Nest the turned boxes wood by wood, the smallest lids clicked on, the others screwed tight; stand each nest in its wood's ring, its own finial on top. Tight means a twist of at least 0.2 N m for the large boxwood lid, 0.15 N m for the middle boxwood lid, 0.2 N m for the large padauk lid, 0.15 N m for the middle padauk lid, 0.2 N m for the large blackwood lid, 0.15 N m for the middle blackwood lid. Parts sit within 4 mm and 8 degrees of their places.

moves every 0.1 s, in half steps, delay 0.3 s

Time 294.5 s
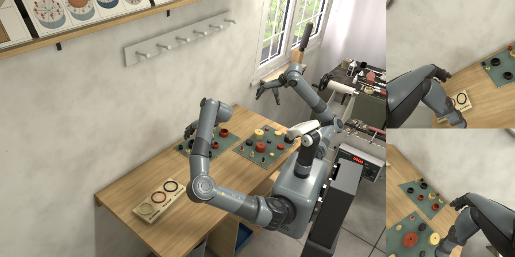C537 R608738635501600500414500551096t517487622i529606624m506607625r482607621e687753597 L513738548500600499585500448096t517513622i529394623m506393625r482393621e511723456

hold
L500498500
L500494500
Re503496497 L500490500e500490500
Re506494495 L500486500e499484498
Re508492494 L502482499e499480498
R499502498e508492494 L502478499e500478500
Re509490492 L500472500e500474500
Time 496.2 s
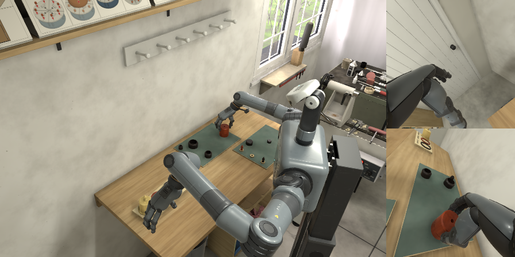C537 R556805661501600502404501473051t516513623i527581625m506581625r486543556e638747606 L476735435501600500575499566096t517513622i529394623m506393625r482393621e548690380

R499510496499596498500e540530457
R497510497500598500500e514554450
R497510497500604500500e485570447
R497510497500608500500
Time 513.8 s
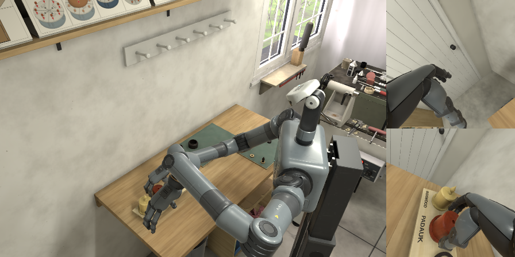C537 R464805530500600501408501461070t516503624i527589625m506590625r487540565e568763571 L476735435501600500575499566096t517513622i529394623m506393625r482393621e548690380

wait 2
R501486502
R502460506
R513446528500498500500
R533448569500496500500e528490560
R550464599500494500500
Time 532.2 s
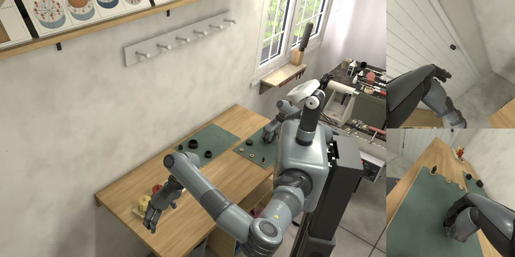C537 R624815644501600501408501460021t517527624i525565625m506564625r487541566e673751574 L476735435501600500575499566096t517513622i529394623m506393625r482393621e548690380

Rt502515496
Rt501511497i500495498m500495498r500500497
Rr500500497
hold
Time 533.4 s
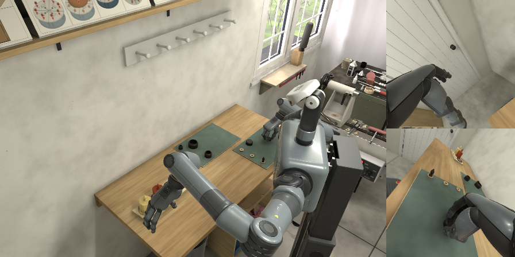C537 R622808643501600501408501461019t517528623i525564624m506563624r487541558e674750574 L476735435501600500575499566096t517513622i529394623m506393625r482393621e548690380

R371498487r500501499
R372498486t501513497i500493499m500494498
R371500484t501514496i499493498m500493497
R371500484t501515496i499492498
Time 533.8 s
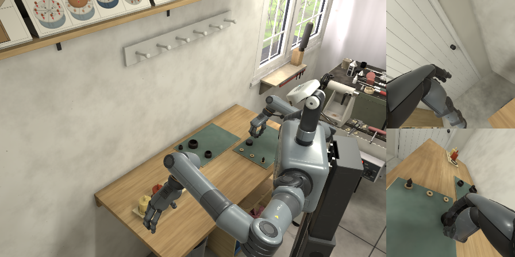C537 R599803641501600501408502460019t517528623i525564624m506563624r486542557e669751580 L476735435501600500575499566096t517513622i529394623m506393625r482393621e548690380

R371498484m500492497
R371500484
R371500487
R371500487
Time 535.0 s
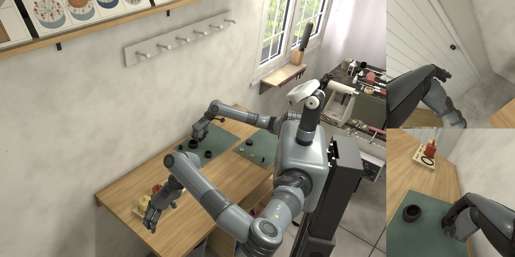C537 R514803630501600500408501461018t516529623i525563625m506563624r486543556e614758602 L476735435501600500575499566096t517513622i529394623m506393625r482393621e548690380

R461500493
R485500497
hold
hold
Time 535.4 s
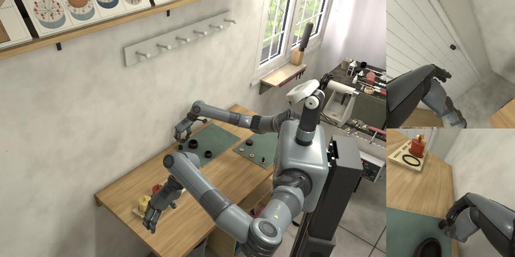C537 R491803627501600501408501460018t516529623i525563625m506563624r486543556e590755600 L476735435501600500575499566096t517513622i529394623m506393625r482393621e548690380

hold
hold
R500514500
R500528500
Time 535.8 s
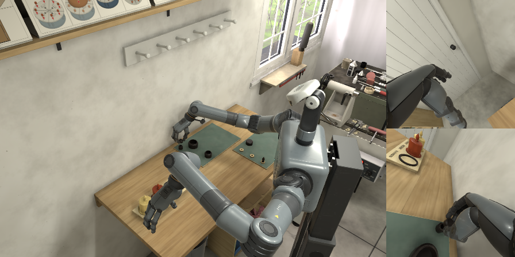C537 R490803627500600501408500461018t516529623i525563625m506563624r486543556e590755600 L476735435501600500575499566096t517513622i529394623m506393625r482393621e548690380

R500530500
R500524500502500499500
R499520498
R500516500
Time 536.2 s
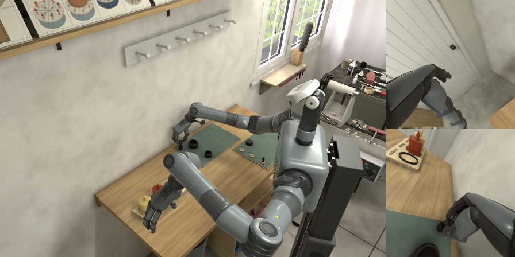C537 R490806627500600501408500461018t516529623i525563625m506563624r486543556e589755599 L476735435501600500575499566096t517513622i529394623m506393625r482393621e548690380

R502510499
R502506499
hold
hold
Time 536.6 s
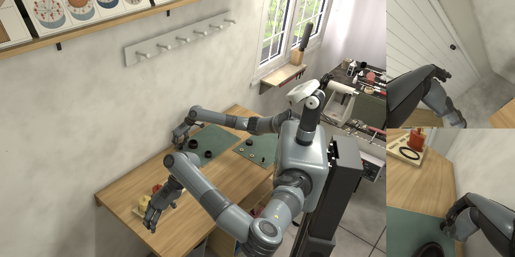C537 R490810627501600502408501461018t516529623i525563625m506563624r486543556e588756598 L476735435501600500575499566096t517513622i529394623m506393625r482393621e548690380

hold
Rt501508498i500496499m500496499
R501500502t501500500i500500501m500499500
Rt500499500i500501500m500501500
R500500500t500499500i500501500m500502500
R500496500t500498500i500502500m500502500
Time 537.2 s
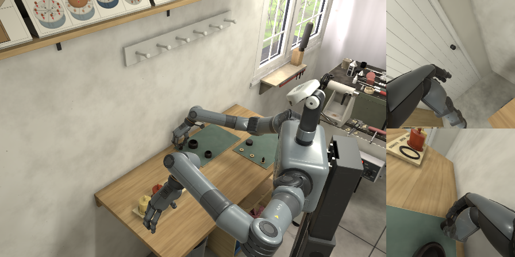C537 R490811627500600502408501461018t516528623i525563625m506563624r486543556e588756598 L476735435501600500575499566096t517513622i529394623m506393625r482393621e548690380

R500490500t500497500i500503500m500503500
R501482502t500497500i500503500m500503500
R503478503i500503500m500503500r500499503
R503484500m500502500r500498506
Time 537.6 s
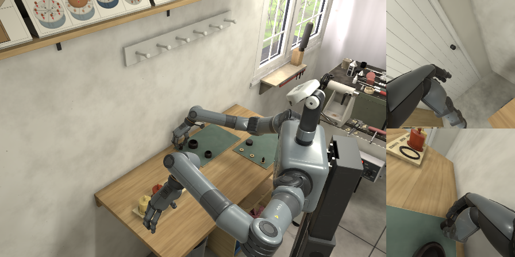C537 R490811627501600502408501461023t516526623i525565625m506566625r486543556e589756598 L476735435501600500575499566096t517513622i529394623m506393625r482393621e548690380

Ri500502500r500497507
R500500500r500499506
Rr500500504
hold
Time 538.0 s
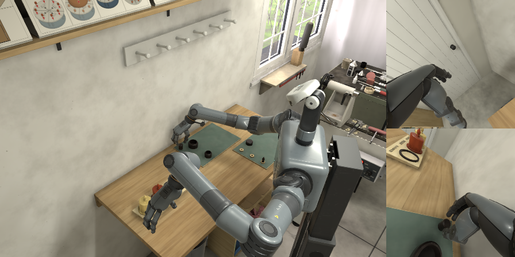C537 R490807627500600502408501461029t516523623i526569625m506569625r487541561e590756599 L476735435501600500575499566096t517513622i529394623m506393625r482393621e548690380

hold
Rt500505501i499493500m500494500r500500501
R500500500498500501500t500510501
Rt500505500i499493500m500494500
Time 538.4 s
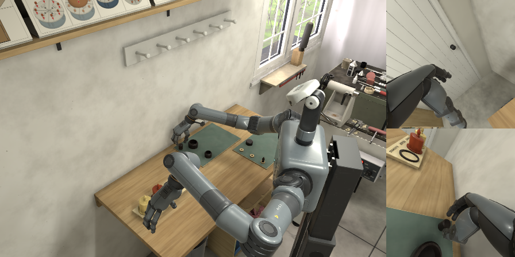C537 R490807628501600502408501461030t516523623i526570625m506570625r487541566e590756599 L476735435501600500575499566096t517513622i529394623m506393625r482393621e548690380

R500502500t500503499i500497499m500498499
R500504500t501505498i500495499m500496499
R500508500t500502500i500498500m500498500
R500514500t500503500i500498500m500499500
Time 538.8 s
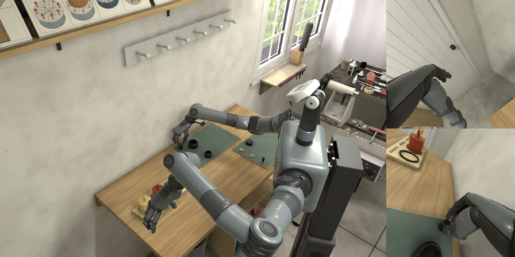C537 R490807628500600501408500461016t516530624i525562625m506563625r487540567e589756599 L476735435501600500575499566096t517513622i529394623m506393625r482393621e548690380

R502520499t500503499i500498499m500499499r500500498
R504524499t500500501i500501500m500500501r500499500
R503526500m500499501r500500501
Rt501503500i500499500m500499500r500500501
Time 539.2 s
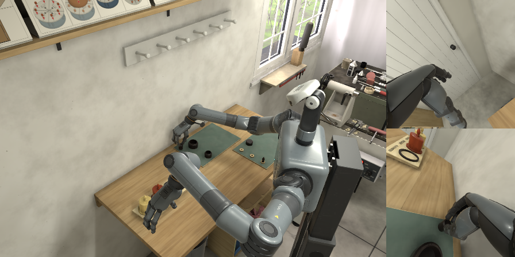C537 R490808628499600501408500461011t517533623i525560625m506561624r487541567e589756598 L476735435501600500575499566096t517513622i529394623m506393625r482393621e548690380

Rt501507497i500497499m500498498r500501498
Rr500500497
Rt501508498m500498499r500500497
R504516502t501506499i500498500
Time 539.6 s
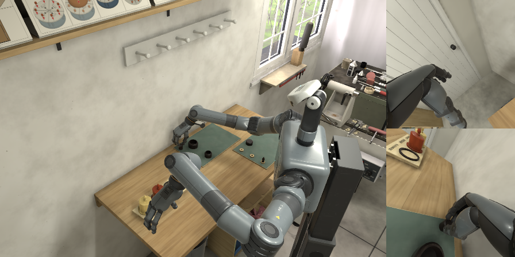C537 R490809627499600501408500461014t516531624i525561624m506562625r487540567e588756598 L477735435501600500575499566096t517513622i529394623m506393625r482393621e548690380

R504502502t500502500i500499500m500499500r500500501
R503488503t500499500i500501500m500501500
R500486503t500498500
R501490502t500497500i500502500m500502500
Rt500492500i501509500m500507500r500500501
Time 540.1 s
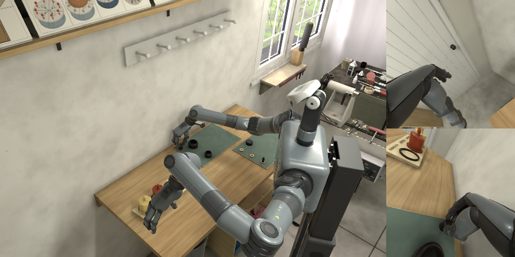C537 R490809627500600501408500461014t516531623i525561624m506563624r487540564e589756598 L476735435501600500575499566096t517513622i529394623m506393625r482393621e548690380

R502500499i501509500m500508500
R499508498i501507500r500500502
R499514498r500500501
R500514500
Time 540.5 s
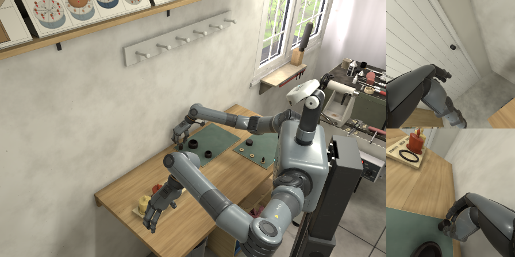C537 R490807628500600501408500461021t516527623i525564624m506566624r487540565e589756599 L476735435501600500575499566096t517513622i529394623m506393625r482393621e548690380

R501514502
R500508500
R500504500
hold
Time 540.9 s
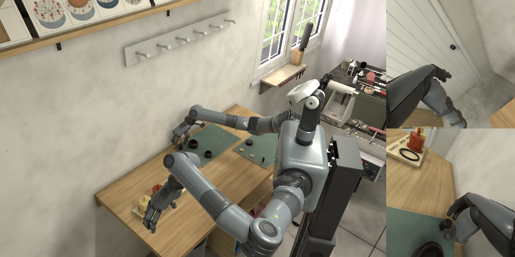C537 R490810627500600501408500461032t516523623i526571624m506572624r487540566e589756598 L476735435501600500575499566096t517513622i529394623m506393625r482393621e548690380

hold
hold
Rt501505500i500496500m500496500
hold
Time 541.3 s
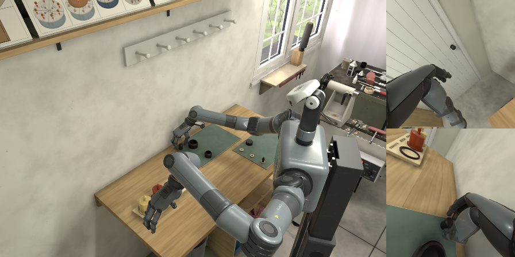C537 R490811628500600501408500461032t516523623i526571624m506572624r487540566e589756598 L476735435501600500575499566096t517513622i529394623m506393625r482393621e548690380

Rt500505500i500496500m500496500
Rt500504500i500496500m500496500
Rt500503500i500496500m500496500
Rt500498500i500501500m500496500
Rt500503500i500499500m500499500
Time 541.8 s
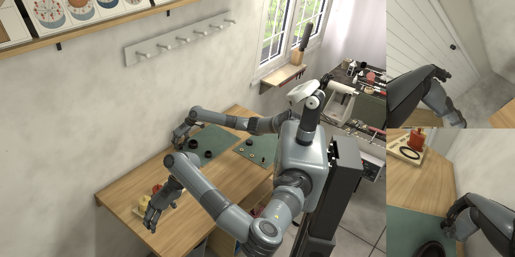C537 R490811628500600501408500461023t517528623i525567624m506567624r487540566e589756598 L476735435501600500575499566096t517513622i529394623m506393625r482393621e548690380

Rt501510498i500496499m500498499r500500498
Rt501513496i500494498m500497498r500500497
Rt501509497i500496499r500500497
Rt501509497i500495499m500495498r500500497
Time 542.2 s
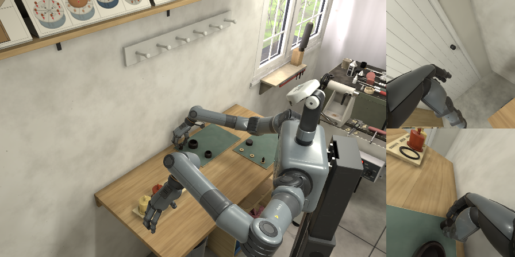C537 R490811628500600501408500461021t517528624i525566625m506565625r487540566e589756598 L476735435501600500575499566096t517513622i529394623m506393625r482393621e548690380

Rr500500497
Rt501510497i500494498r500500497
Rm500494498r500500497
Rt501511497
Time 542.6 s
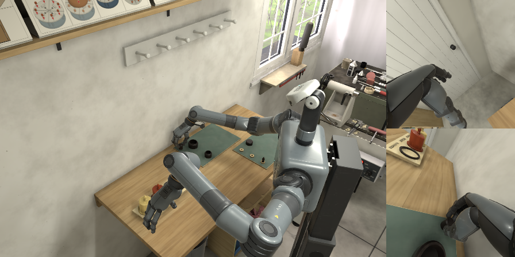C537 R490811628500600501408500461019t517530623i525566624m506565624r487540562e589756598 L476735435501600500575499566096t517513622i529394623m506393625r482393621e548690380

Rr500501497
hold
R502490499t501512497i500494499m500494498
R502474499r500501499
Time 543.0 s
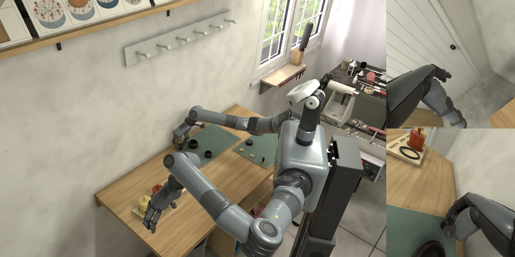C537 R490811628500600501408500461019t517530623i525565624m506565624r487541559e589756598 L476735435501600500575499566096t517513622i529394623m506393625r482393621e548690380

R500470500t501513497i499493499
Rm500493498
R500496500
Rt501514496r500501500
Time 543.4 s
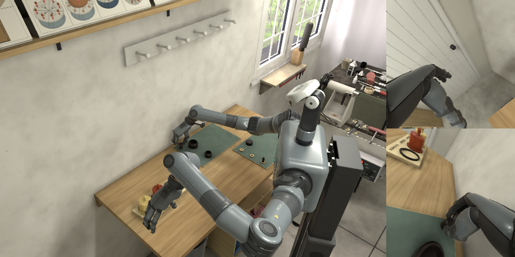C537 R490808627500600501408500461018t517530623i525565624m506565624r487542557e589756599 L476735435501600500575499566096t517513622i529394623m506393625r482393621e548690380

Ri499493498m500493497
hold
R503488497
R509466495
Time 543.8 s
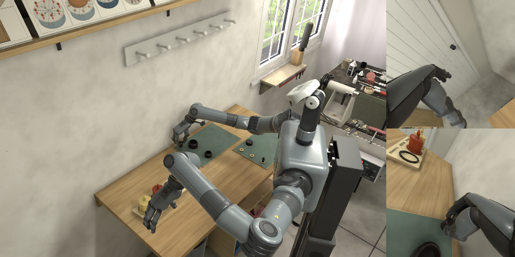C537 R490806628500600501408500461018t517530623i525565625m506565624r486543556e590756599 L476735435501600500575499566096t517513622i529394623m506393625r482393621e548690380

R532456489500494500500
R565458475500486500500
R592472464499482498500
R602486461499478498500
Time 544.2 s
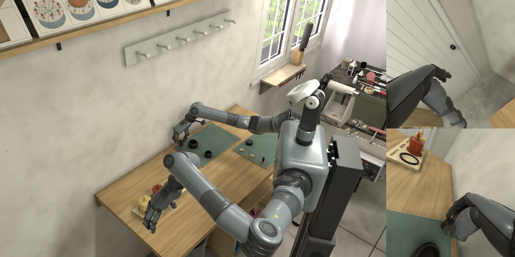C537 R491803627500600501408500461018t516530623i525565625m506565624r486543556e591755600 L476735435501600500575499566096t517513622i529394623m506393625r482393621e548690380

R602496458499476498500
R601500456499478498500
R588500462499480498500
R567500471499484498500
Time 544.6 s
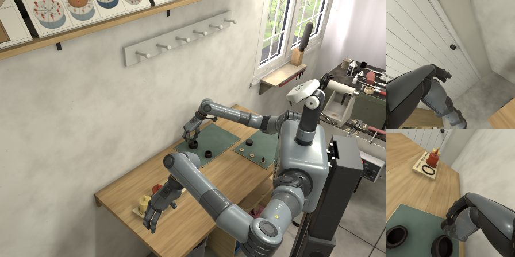C537 R508797620500600502414501449018t516530623i525565625m506565624r486543556e609758603 L476735435501600500575499566096t517513622i529394623m506393625r482393621e548690380

R543500483499490498500
R522500492
R507500496499498498500
hold
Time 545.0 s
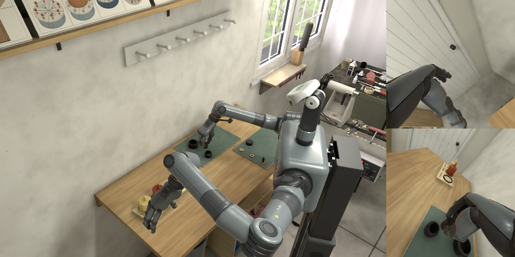C537 R528796611500600502423501436018t516530623i525565625m506565624r486543556e629758601 L476735435501600500575499566096t517513622i529394623m506393625r482393621e548690380

hold
hold
R500518500
R499534498
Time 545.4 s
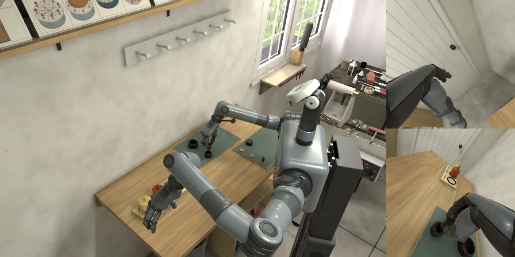C537 R530796610501600501424501435018t516530623i525565625m506565624r486543556e629758601 L476735435501600500575499566096t517513622i529394623m506393625r482393621e548690380

R499532498
R500524500
R500518500
R500514500
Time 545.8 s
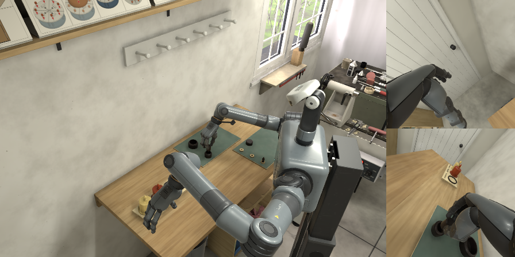C537 R530800610501600501424501435018t516530623i525565625m506565624r486543556e629759600 L476735435501600500575499566096t517513622i529394623m506393625r482393621e548690380

R500512500
R500510500
hold
Rt503514496i499492498
